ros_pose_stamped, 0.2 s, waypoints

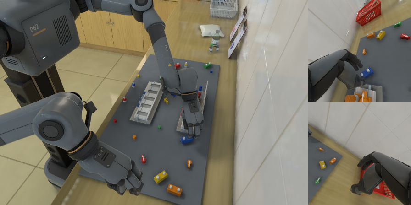R 610 -351 252, 0 0 -100, 100 3 0, 60, tips 17 9 123, 27 85 125, 6 85 125, -13 40 66. L 693 18 67, 1 1 -100, -65 76 0, 31, tips 17 -24 123, 26 -71 124, 6 -72 124, -13 -40 67. Base. Camera 786 -546 755, -29 66 -69, 92 40 0
right_pose: {position: {x: 0.6099, y: -0.3510, z: 0.2517}, orientation: {x: 0.696, y: 0.718, z: -0.002, w: 0.000}}
right_gripper: {position: 0.0600}
right_thumb: {thumb_x: 0.0169, thumb_y: 0.0086, thumb_z: 0.1234}
right_index: {index_x: 0.0270, index_y: 0.0849, index_z: 0.1248}
right_middle: {middle_x: 0.0056, middle_y: 0.0851, middle_z: 0.1245}
right_ring: {ring_x: -0.0131, ring_y: 0.0399, ring_z: 0.0664}
left_pose: {position: {x: 0.6928, y: 0.0180, z: 0.0672}, orientation: {x: -0.349, y: 0.937, z: 0.003, w: 0.004}}
left_gripper: {position: 0.0313}
left_thumb: {thumb_x: 0.0171, thumb_y: -0.0235, thumb_z: 0.1229}
left_index: {index_x: 0.0257, index_y: -0.0711, index_z: 0.1242}
left_middle: {middle_x: 0.0056, middle_y: -0.0716, middle_z: 0.1239}
left_ring: {ring_x: -0.0131, ring_y: -0.0403, ring_z: 0.0666}
base: {forward: 0.0000, left: 0.0000, turn_left: 0.000}

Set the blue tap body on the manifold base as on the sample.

right_pose: {position: {x: 0.6102, y: -0.3509, z: 0.2516}, orientation: {x: 0.696, y: 0.718, z: -0.002, w: 0.000}}
right_gripper: {position: 0.0597}
right_thumb: {thumb_x: 0.0166, thumb_y: 0.0084, thumb_z: 0.1234}
right_index: {index_x: 0.0269, index_y: 0.0847, index_z: 0.1248}
right_middle: {middle_x: 0.0056, middle_y: 0.0847, middle_z: 0.1246}
right_ring: {ring_x: -0.0130, ring_y: 0.0403, ring_z: 0.0663}
left_pose: {position: {x: 0.6930, y: 0.0180, z: 0.0668}, orientation: {x: -0.350, y: 0.937, z: 0.002, w: 0.004}}
left_gripper: {position: 0.0356}
left_thumb: {thumb_x: 0.0171, thumb_y: -0.0206, thumb_z: 0.1235}
left_index: {index_x: 0.0257, index_y: -0.0726, index_z: 0.1244}
left_middle: {middle_x: 0.0056, middle_y: -0.0730, middle_z: 0.1241}
left_ring: {ring_x: -0.0130, ring_y: -0.0400, ring_z: 0.0666}
